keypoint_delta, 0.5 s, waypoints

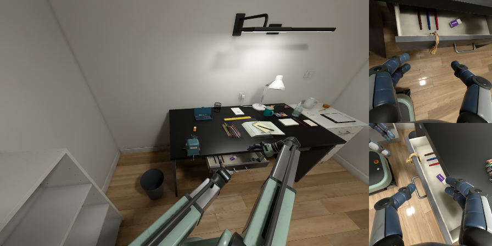R 471 702 571, -61 74 27, 24 -15 96, 60, tips 0 -39 146, 12 38 147, -12 38 147. L 260 779 481, 26 79 56, 96 -25 -10, 83, tips 0 51 145, 12 -50 147, -12 -50 147. Camera 1535, 0 60 80, 100 0 0

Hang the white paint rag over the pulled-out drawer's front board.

R500500500t500500500i500500500m500500500 L432463490529498458539479535t500501500i500499500m500499500
